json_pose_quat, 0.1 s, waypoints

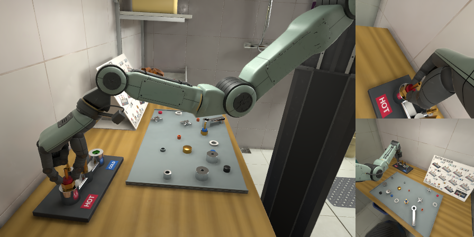R 760 -343 91, 3 -1 -100, 96 -29 3, 6, tips 19 38 149, 21 73 150, 8 54 83, -14 50 74. Base. Camera 896 143 456, -67 -62 -41, -69 72 5
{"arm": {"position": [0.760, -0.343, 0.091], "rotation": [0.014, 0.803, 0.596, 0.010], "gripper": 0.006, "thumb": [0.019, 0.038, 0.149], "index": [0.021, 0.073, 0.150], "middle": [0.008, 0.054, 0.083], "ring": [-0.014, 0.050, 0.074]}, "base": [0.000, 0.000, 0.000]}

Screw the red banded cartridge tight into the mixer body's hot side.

{"arm": {"position": [0.760, -0.343, 0.092], "gripper": 0.014, "thumb": [0.019, 0.033, 0.149], "index": [0.021, 0.079, 0.150], "ring": [-0.014, 0.050, 0.075]}}
